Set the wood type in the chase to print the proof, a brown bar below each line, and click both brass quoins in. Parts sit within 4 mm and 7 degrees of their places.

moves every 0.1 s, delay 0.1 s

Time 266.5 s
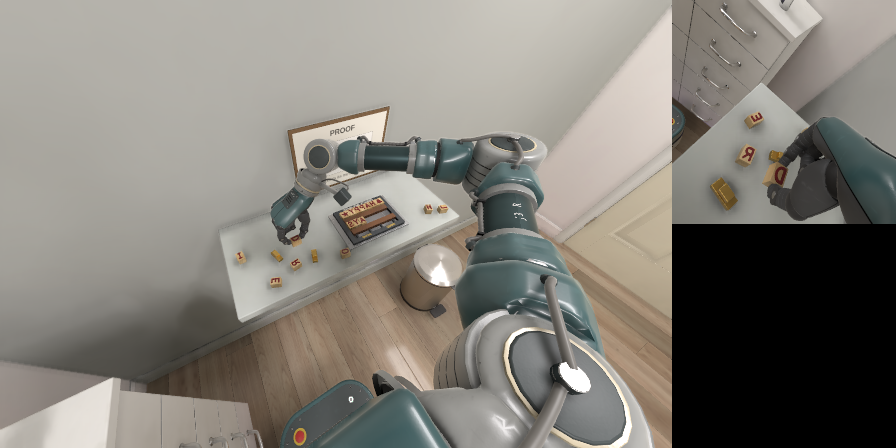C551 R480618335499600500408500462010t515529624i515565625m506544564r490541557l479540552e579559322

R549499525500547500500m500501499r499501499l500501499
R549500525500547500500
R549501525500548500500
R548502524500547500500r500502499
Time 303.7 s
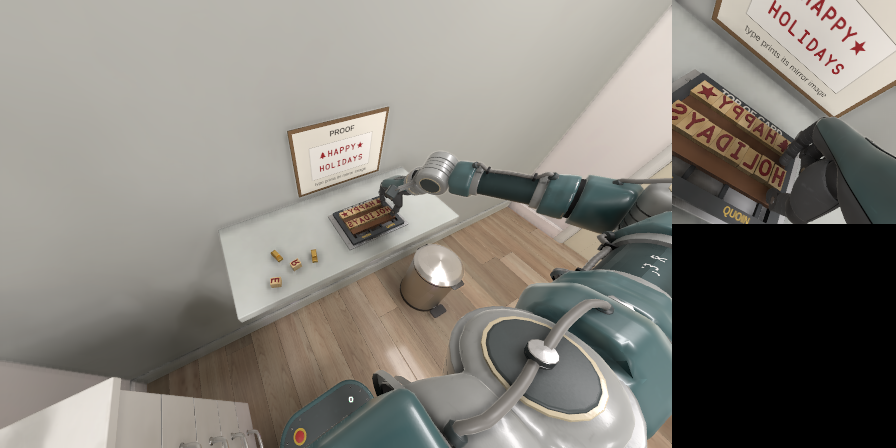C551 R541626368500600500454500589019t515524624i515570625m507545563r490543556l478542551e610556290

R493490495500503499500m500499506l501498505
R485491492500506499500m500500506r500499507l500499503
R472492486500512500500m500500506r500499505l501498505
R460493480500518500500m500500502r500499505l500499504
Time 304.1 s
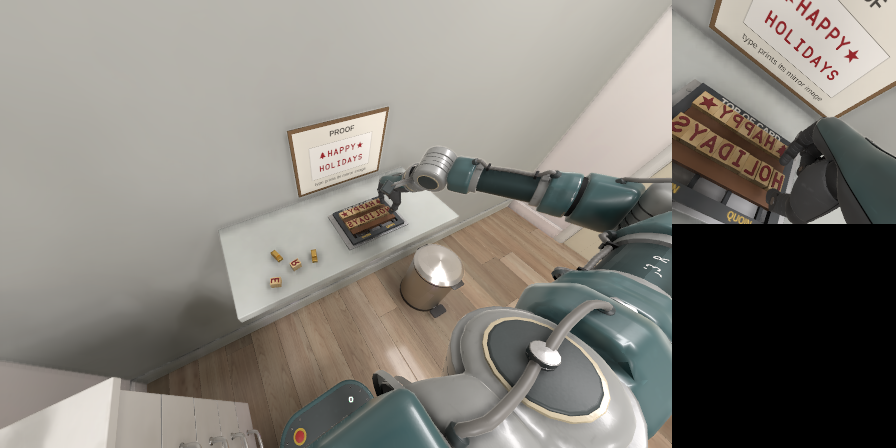C551 R537622365500600500460500592018t515524624i515569625m507544569r490541562l478540555e609556293

R449495475501522500500m499500502r500500502l501499504
R444496473501525500500m499500502r500500502e464512546
R442496472500526500500e452512552
R442496472500526500500e438512554
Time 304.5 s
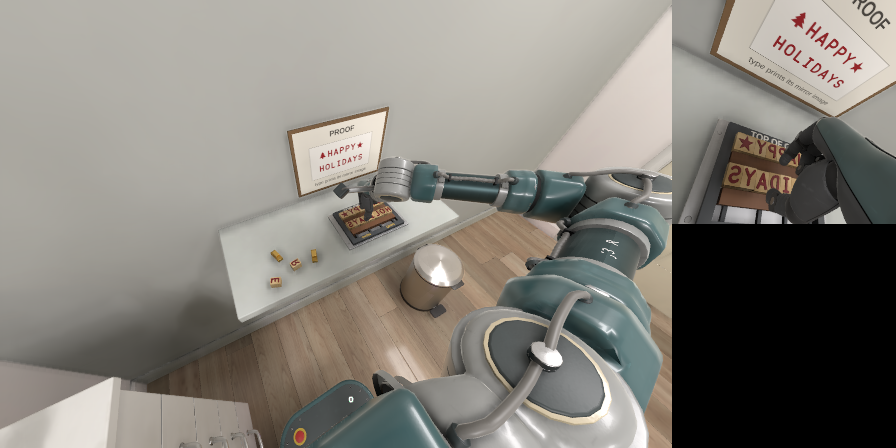C551 R516620355500600500492500600018t515524624i515569625m506544573r490540566l479539559e594561311

R441499470500526500500m500500501
R441499470500526499500
R442501470500526499500e414513535
R443503470500525500500e414496526
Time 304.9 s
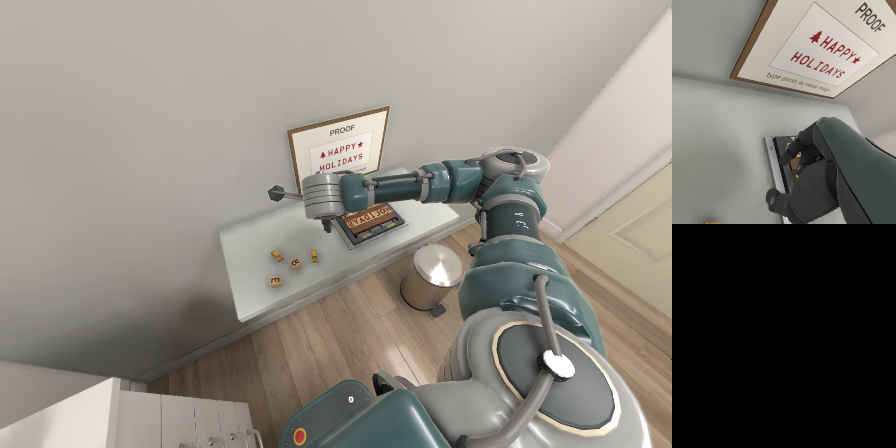C551 R491620343500600500529500596018t515524624i515569625m506544574r490540566l479539560e561567329

R445503472500524500500e415487516
R449502474500523500500e422485507
R456504478500520500500e435488500
R466505483500515501500e453489497
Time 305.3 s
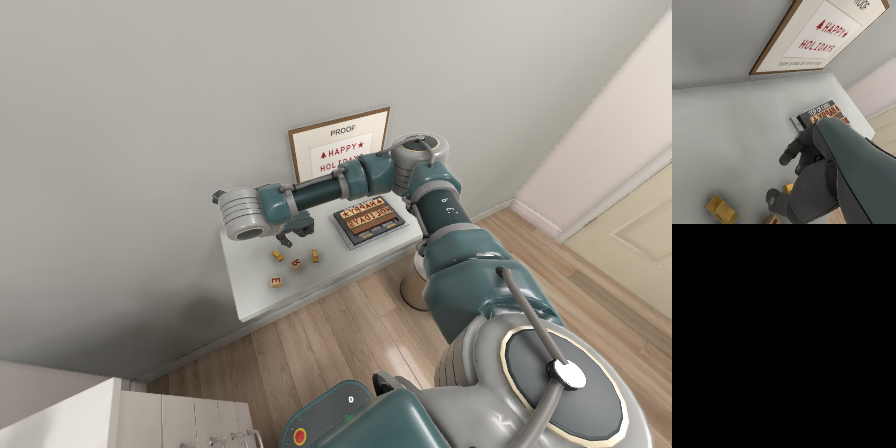C551 R470621332501600500560500580018t515524624i515569625m506544574r490540566l479539560e529562333

R479507488500510501500e469492496
R489508493500505500500e481492497
R495505497500502500500
hold
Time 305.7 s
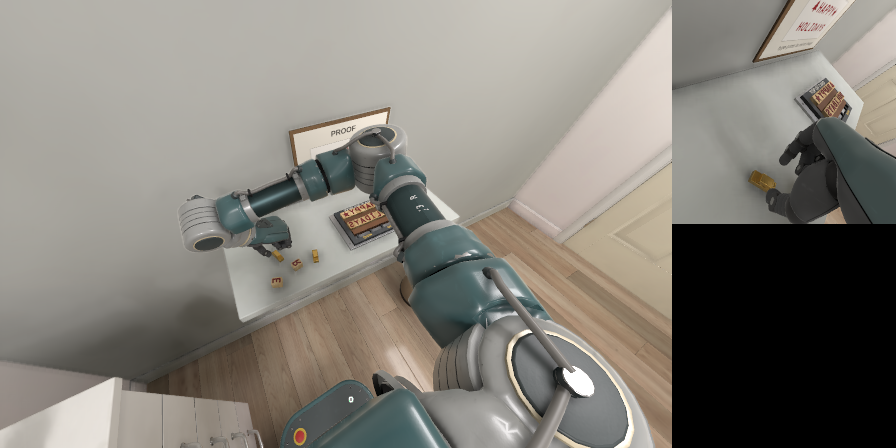C551 R462624328501600500570499572018t515524624i515569625m506544574r490540566l479539560e520559332

hold
hold
R500505499500499501500t501503500i500498500e500498500
R500510499500498501500t501504500i500497500e500497500
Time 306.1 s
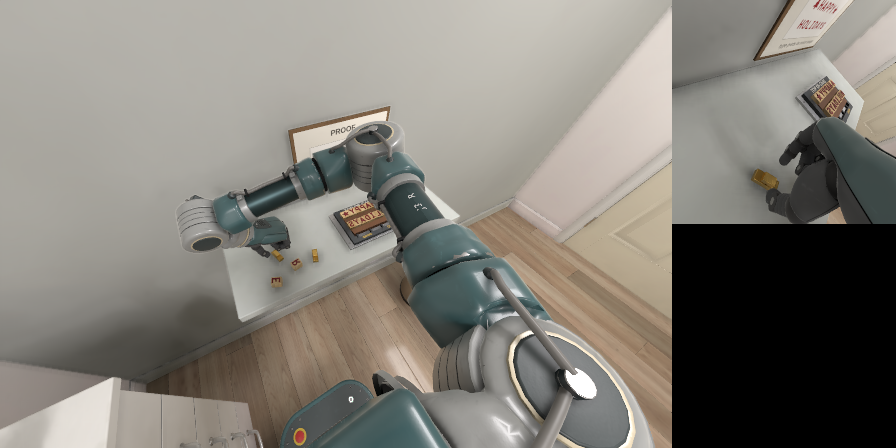C551 R461625328500600500570500572018t515524624i515569625m506544574r490540566l479539560e520558332

R500512499t500504500i500497500e499497500
R500511499501499500500t500503500i500497500e496499499
R500507499t500503500i500497500e497500501
Rt500501500r500500499
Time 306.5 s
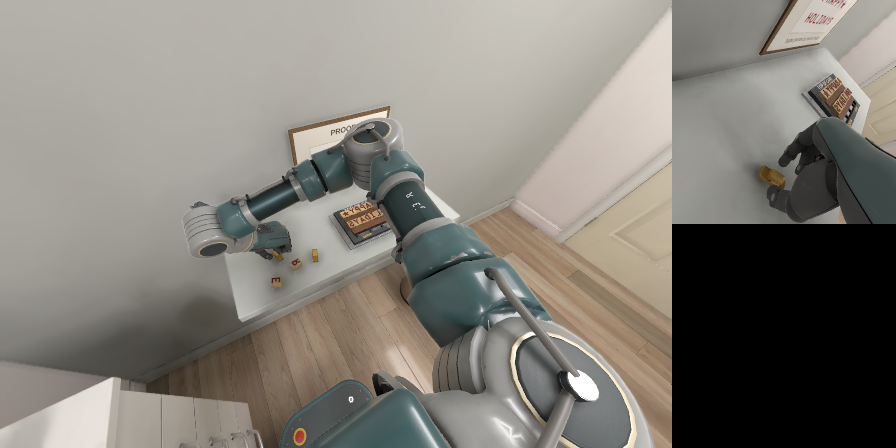C551 R462630328500600500568500573011t515529624i516566625m506544574r490540566l479539560e519558332

Rt500506499i500494499m500500498r500500497l500501498
Rt500499500i499500500m500500501r499500500l500501500
Rt500503499i500497499m501500500r499500500l500500499
R499500499t500501501i500498501m500500501r500500501l500500501
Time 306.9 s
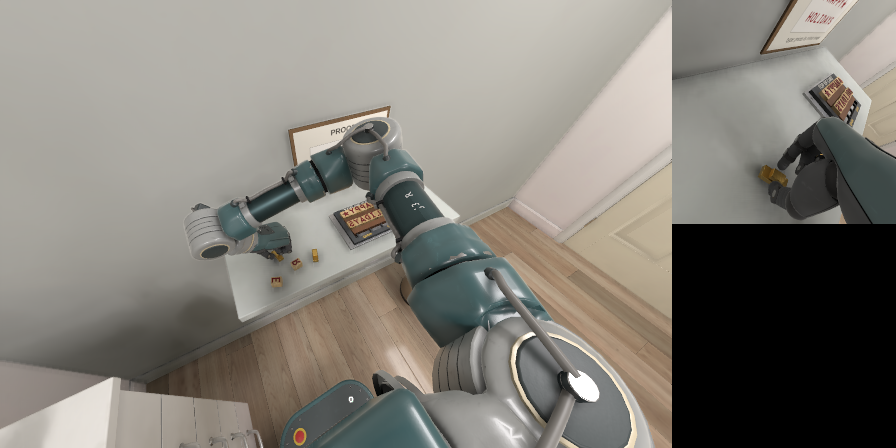C551 R462629328500600500568500573007t515531623i515563625m506544574r490540565l479540559e519557332

R499501499499500500500m500500501e498494501
Rt499502501i500497501l500500501
Rt500504500i501495500
Rt500505500i501494500
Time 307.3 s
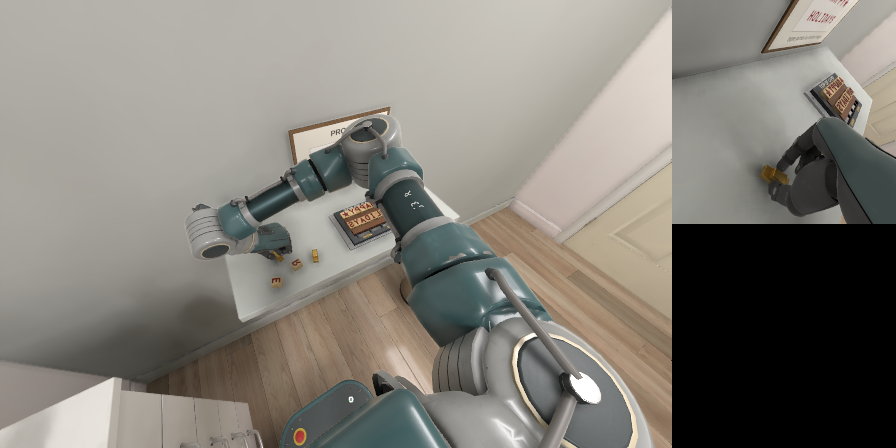C551 R462630328500600499568501573002t515534624i516559626m506543574r490540566l478539560e518556332

Rt500503500
R500495499t500504499i500495498m500500499
R500491498t501508497i501491496m500500497r500500498l501500498
R499487499t501512495i502488495r500500497e498480499
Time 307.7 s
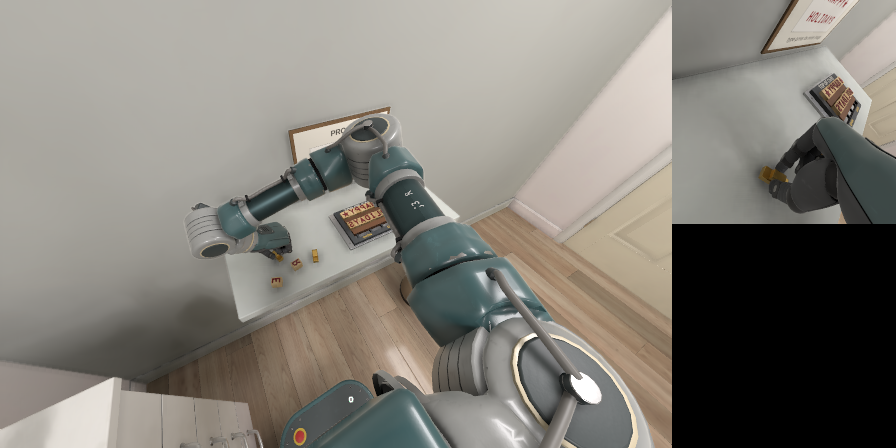C551 R462629328500600499568501573001t515535625i516557626m506544573r490540565l479539559e519555332

R501484499t501512496i502489496m500500497l501500497e498470498
R506480500501496500500t501512496i502489496m500500497r500500497e506473499
R515479503500491500500m500500497r500500497l501500498
R531484509500483500500m500500497l500500498
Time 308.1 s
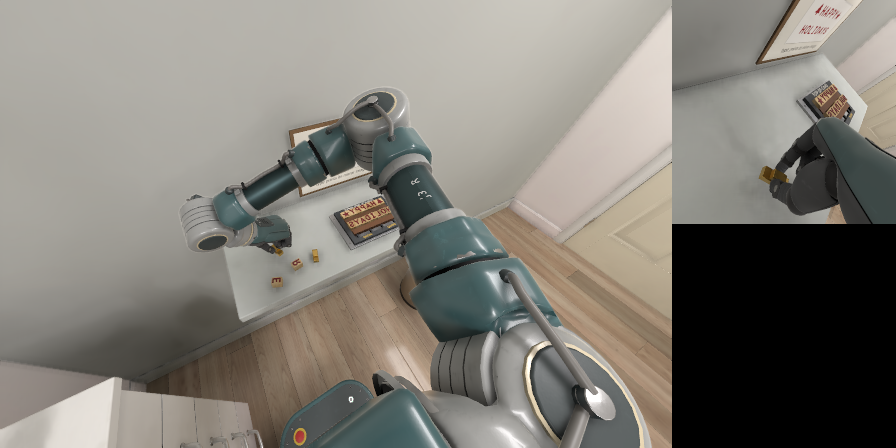C551 R465621329500600500564500577000t515535624i516557625m506544569r490540561l479539556e522544332

R544491513500475500500m500500497r500500497l500500498
R552495514500470499500
R555496515500468499500m500500497r500501497l500501498
R555498515500468499500
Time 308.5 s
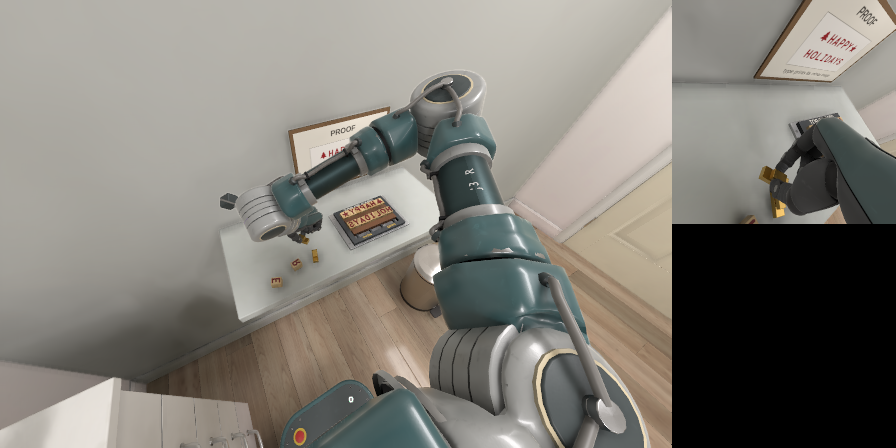C551 R485618335500600500527500596000t515535624i516557625m507544566r490540559l479540554e553541331

R555500515500468500500m500500497l500501498
R555501514500468500500
R555503514500468499500m500501498r500501499l500501499
R550505513500471499500
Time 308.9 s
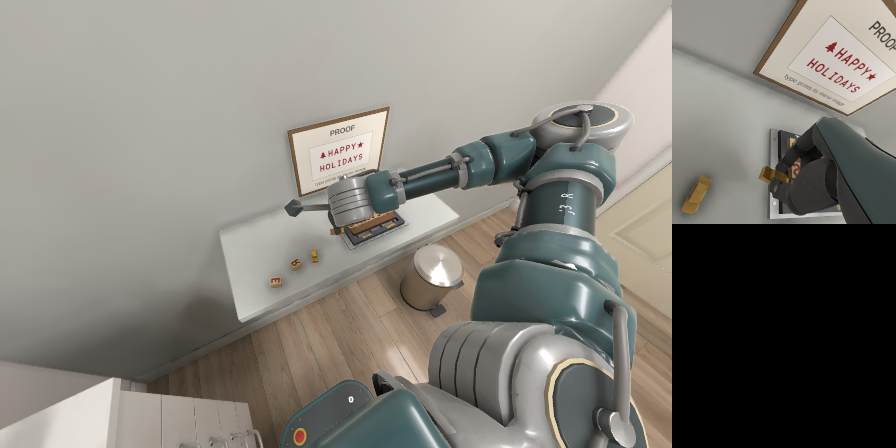C551 R508619342500600499481501598000t515535624i516557625m507544563r490541557l478541552e593548312

R542506511500475500500
R529510508500482500500t502512496r499501499
R518513505500489500500
R508510501500495500500
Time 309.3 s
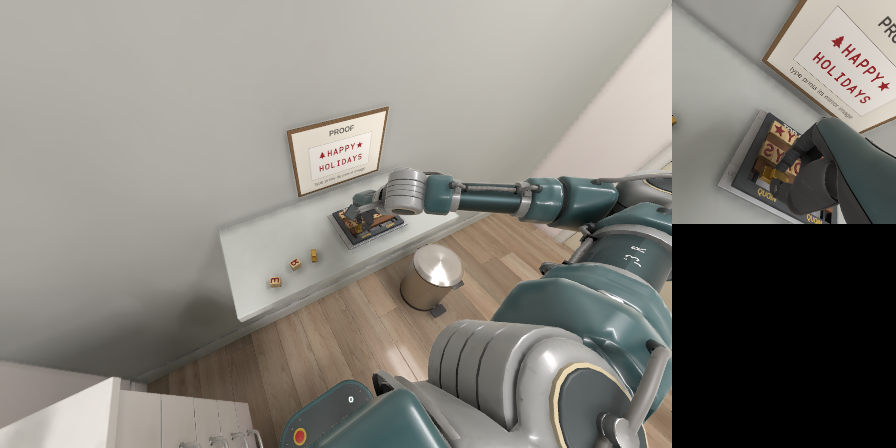C551 R521623346500600499455500589000t515536624i516557625m507545563r490542556l478542551e608558295

hold
hold
hold
R499500499501501500500
R499500499501503500500
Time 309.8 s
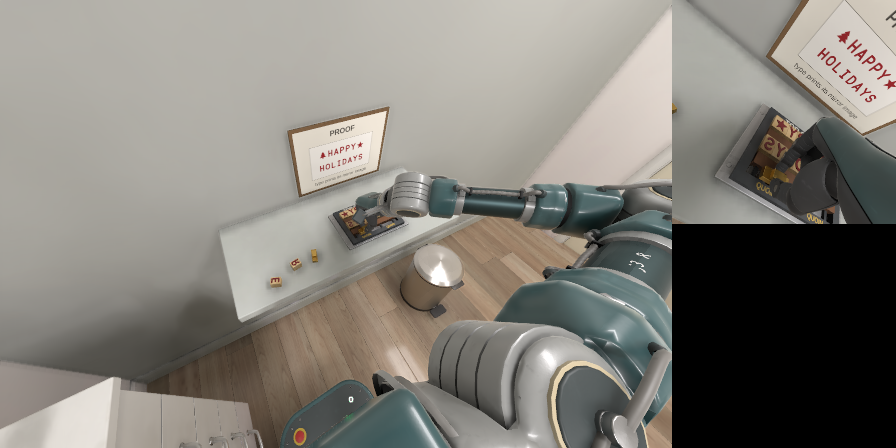C551 R522624346499600500454500589000t515536624i516557625m507545563r490542556l478542551e609558294

R499501499
R500503499500502499500
R500504499
R499502500500500500500
